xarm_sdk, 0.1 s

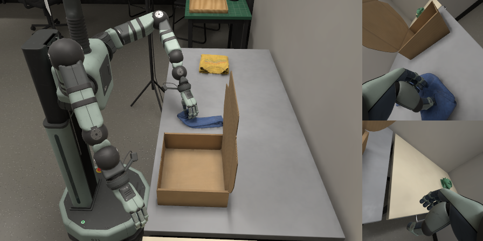R 336 -583 920, 0 1 -100, 69 -72 0, 50, tips 13 8 104, 17 70 105, 3 71 105, -11 71 102. L 474 48 811, 0 -2 -100, -55 84 -2, 29, tips 12 -19 104, 18 -60 106, 3 -60 105, -11 -61 102. Base. Camera 488 -1108 1702, -3 78 -63, 100 4 0
right.set_servo_cartesian([335.5, -582.9, 920.5, -179.7, -0.2, 43.6])
right.set_gripper_position(523)
right.move_thumb(13.0, 8.2, 104.1)
right.move_index(17.4, 70.2, 105.3)
right.move_middle(3.1, 70.7, 105.5)
right.move_ring(-10.5, 71.1, 101.9)
left.set_servo_cartesian([473.7, 47.8, 810.6, -179.1, -0.3, -146.7])
left.set_gripper_position(306)
left.move_thumb(12.1, -18.7, 104.4)
left.move_index(17.6, -60.3, 105.6)
left.move_middle(3.4, -60.3, 105.1)
left.move_ring(-10.8, -61.0, 102.3)
base.move(0.0, 0.0, 0.0)

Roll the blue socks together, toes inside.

right.set_servo_cartesian([335.7, -583.1, 920.2, -179.7, -0.2, 43.6])
right.move_thumb(13.0, 8.8, 104.1)
right.move_index(17.7, 69.5, 105.5)
right.move_middle(3.2, 70.2, 105.4)
right.move_ring(-10.8, 71.5, 102.3)
left.set_servo_cartesian([479.8, 37.9, 814.1, -172.3, -0.4, -146.7])
left.set_gripper_position(362)
left.move_thumb(13.1, -14.7, 104.4)
left.move_index(17.6, -64.3, 105.6)
left.move_middle(3.4, -64.3, 105.1)
left.move_ring(-10.8, -65.0, 102.3)
